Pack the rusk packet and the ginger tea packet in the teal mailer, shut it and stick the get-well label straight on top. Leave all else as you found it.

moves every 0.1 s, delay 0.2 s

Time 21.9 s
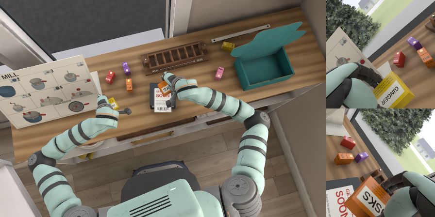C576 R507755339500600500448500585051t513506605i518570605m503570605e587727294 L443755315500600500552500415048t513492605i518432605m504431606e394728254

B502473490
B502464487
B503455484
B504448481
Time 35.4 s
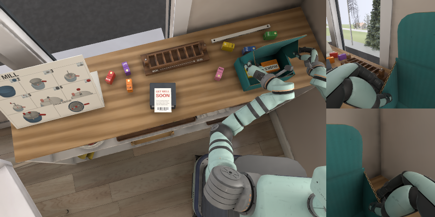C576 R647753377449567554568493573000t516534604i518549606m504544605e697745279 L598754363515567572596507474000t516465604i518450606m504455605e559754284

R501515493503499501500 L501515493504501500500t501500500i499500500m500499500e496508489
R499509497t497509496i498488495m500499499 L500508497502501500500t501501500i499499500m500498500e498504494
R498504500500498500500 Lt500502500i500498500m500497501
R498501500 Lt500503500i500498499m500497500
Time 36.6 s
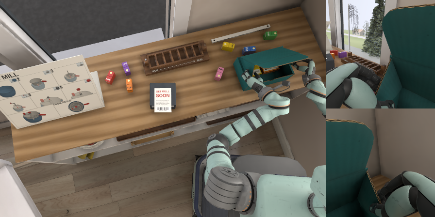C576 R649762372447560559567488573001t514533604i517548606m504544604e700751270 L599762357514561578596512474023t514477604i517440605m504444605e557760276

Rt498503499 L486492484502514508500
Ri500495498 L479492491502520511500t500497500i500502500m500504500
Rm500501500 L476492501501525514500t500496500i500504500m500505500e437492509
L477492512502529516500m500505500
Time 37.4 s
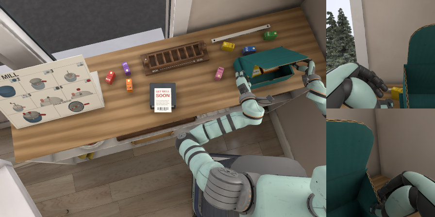C576 R648762371446561559567488573002t513532604i518548605m504544604e700751270 L588757354535565567562538431013t513474604i517447605m504449605e521754278

L500491531502530516500t499497500i500504500e476441527
L508491531502530516500t500499500i500501500m500501500e491446528
L514492529501530516500t500501500m499500500e504449529
L520493526501530516500t500501500i501500500m500500499e515449531
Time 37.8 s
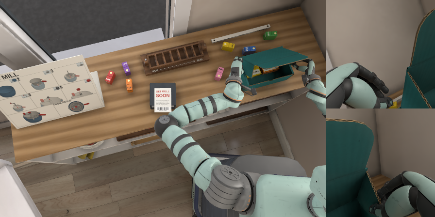C576 R648762371447561559567488573002t513532604i518548605m504545604e700751270 L586754367544574551514551415006t513471604i517452605m504453605e503729291

L525494520502530516500t500497499i500502499m500501499e525448532
L529497513502530516500e536447531
L532498507502530516500
L532499503502528516500i500501500
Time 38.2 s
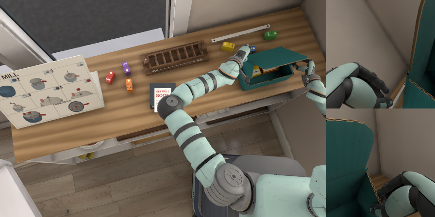C576 R648762372447561559567488573002t514532604i518548605m504545604e700751270 L594753377544584532463550422005t513470604i518452605m503453605e509707304

L528500501502524514500
R499499499500500500500 L521499500501518510500
L512499499501511506500
L505499499500505503500
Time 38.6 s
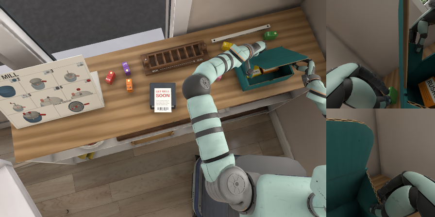C576 R648762372446561559567488573002t514531604i518548605m504545604e700751270 L607754379534592519424539448001t513468603i518454604m503454604e529688314

hold
hold
hold
hold
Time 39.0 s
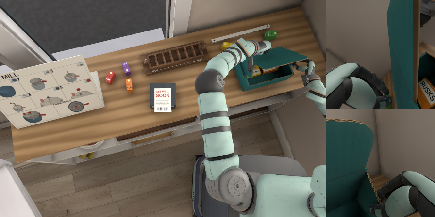C576 R648762371447561559567488573002t514531604i518548605m504545604e700751270 L611754379530594516417534456001t513467603i518454604m503454604e536685315

hold
hold
L499499499
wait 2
Ri500496499 L499500497
Rt499501500i500498500 L499501495
Rt500499500i500501500 L499501494
Rm500501500 L500502494500499500500
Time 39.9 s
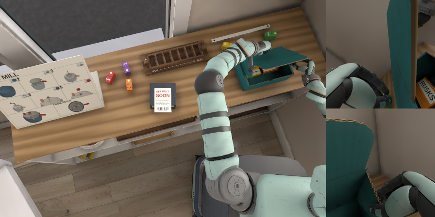C576 R648762371447561559567488573002t514531604i518548605m504545604e700751270 L610755379530594516417534456001t513467603i518454604m503454604e536686315

Rt500498500i500502500m500502500 L500501495
R500499499t500497500i500502500m500503500 L500500496
R501498495t500496500i500504500m500505500
R503495490t500491500i500509500m500511501
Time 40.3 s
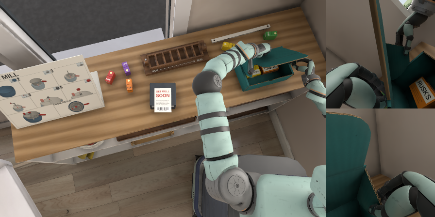C576 R648762372447561559567489573005t514530604i518550606m504545604e700751270 L610756377530594516417534455000t512467603i518454604m503454604e535686315

R504492484501499498500t499492500m500510501 L500499498
R502488478503498495500i500505500m500508501
R495480475507496490500e511500490
R487473474511493484500e510497495
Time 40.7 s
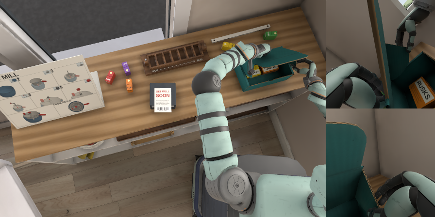C576 R649761368447561559567487573021t513523605i518557606m504555605e702751267 L610756377530594516417534455000t512466603i518454604m503454604e534686315

R479469475515491479500e507495500
R474467476516490476500e505493505
R471466478517490475500e502492511
R468467481517490475500e501489517
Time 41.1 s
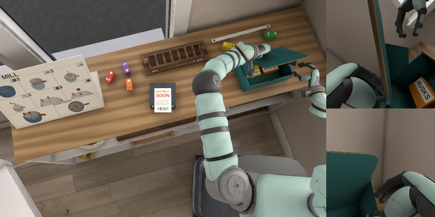C576 R645750357455562564554461575025t513520604i518559606m504558605e706751264 L610756377530594516417534455000t512466603i518454604m503454604e534686315

R466468484517489476500
R465469488516489476500
R466472494515490477500
R469476499514491480500
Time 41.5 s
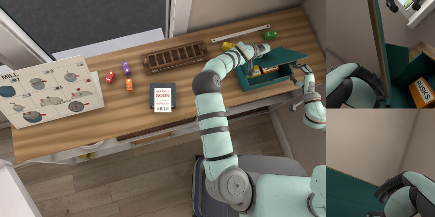C576 R631736349468559574521428566026t513520604i518559606m504558605e706746270 L610756377530594516417534455000t512466603i518454604m503454604e534686315

R478483502510493486500e496481522
R487489502506496491500e498485515
R494494501
hold
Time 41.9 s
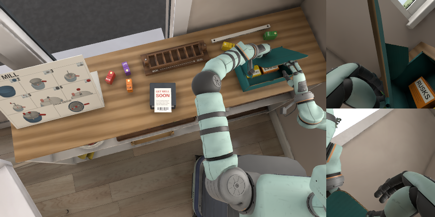C576 R619726348475552582490414551026t513520604i518559606m504558605e703739281 L610756377530594516417534455000t512466603i518454604m503454604e534686315

hold
hold
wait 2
R500499500
hold
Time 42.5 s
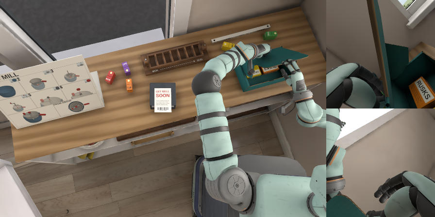C576 R617725349476551583486414549026t513520604i518559606m504558605e702737283 L610756377530594516417534455000t512466603i518454604m503454604e534686315

R500499499
hold
hold
R498502503 Lt501499500i500501500
R497506507499500499500 Lt501495499i500504499m500502500
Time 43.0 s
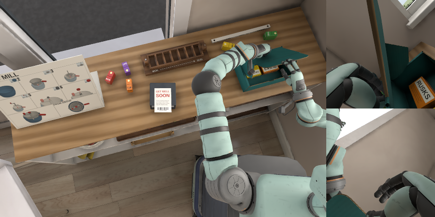C576 R617725349476551583486414549026t513520604i518559606m504558605e702737283 L610756377530594516417534455000t512466603i518454604m503454604e534686315

R496509510 Lt502490497i499507498m500504499
R496512511499501500500t500504500i499496500m500497500 Lm500503499
R496514511t500506500i499493500m500495500 Lt500505502i500497501m500497501
R497512509e496499503 Li501497501
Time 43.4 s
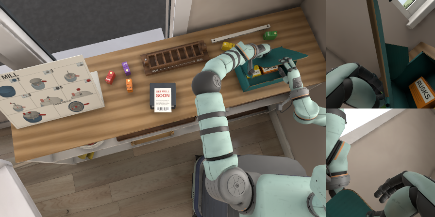C576 R616729353476552582486414550025t513520604i518558606m504558605e701738284 L610756377530594516417534455000t513463602i517456604m503456604e534686315

R498507505t500505500i500493500m500495500e498498503
R499502502t500504500i500493500m500495500 Lt501504501
Rt500504500i500493499m500495500 Lt501504501
R500499499t500504500i500492499m500495500 Lt501504502
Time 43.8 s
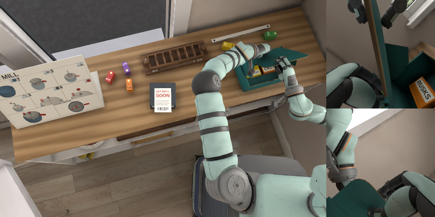C576 R615734357477552582486415550012t513527605i517551606m504553605e698738284 L610756377530594516417534455000t512466603i518453605m503453605e534686315

Rm500495500 Lt501504502
Rt500499500m500495500 Lt501505502
Ri500499500m500495500 L499502501t502505501
Rt500506498i500496499m500499499 L498505504t502505501
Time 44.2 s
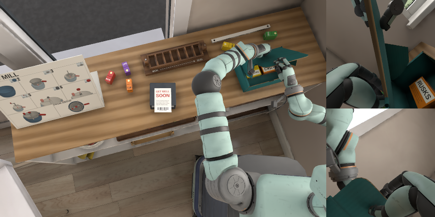C576 R615734357477552582486415550003t513529605i518544606m504546605e698739284 L610756377530594516417534455001t512466604i518453605m503453605e534686315

R500499499502500500500t501514496i499492497m500498498 L497510508500501500500t502505501
R500499500504500501500t502521492i499488494m500497497 L496516512t502504501
R500500499508500502500i499488494 L495520515
R500502498512500503500t502520492m500496498 L495520515
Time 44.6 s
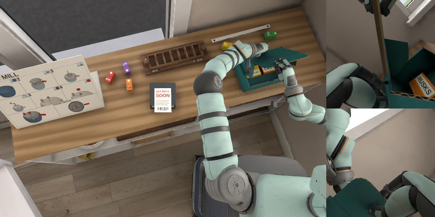C576 R615734357477551583486414549000t513530604i518542605m504543604e698739284 L609760380530594516417534456004t512469605i518453605m503453605e536689315

R501504496516500505500i497488495 L497515510
R501506495518500505500e495513491 L498508505
R501507495519500505500 L499503501t502501500
R501507495519500505500
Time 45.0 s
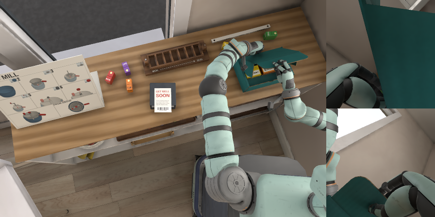C576 R615735356475533591492406532000t514531604i523542605m504543604e697744281 L608768386530594515417534456005t513470605i518453605m503453605e542699316

R501508496519500505500i493487494 Lt502501500
R500508496519499505500 L500499499t502501500
R500509496517500504500 L500498498t502500500
R501510496514500503500 L501497497
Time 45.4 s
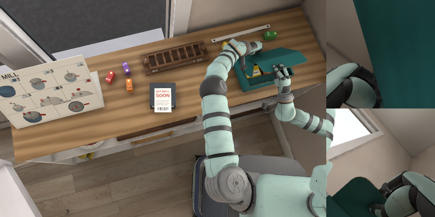C576 R616738354473505596499400505000t514531604i522542605m504543604e693749277 L607768386530594516417534456004t513470605i518453605m503453605e542700315

R500512497510500502500 L501493495t501500501
R500514498506500501500 L501489493
R500516500502500500500t502517493i496485493 L502487491
R500518503499500500500 L502488491t502500500
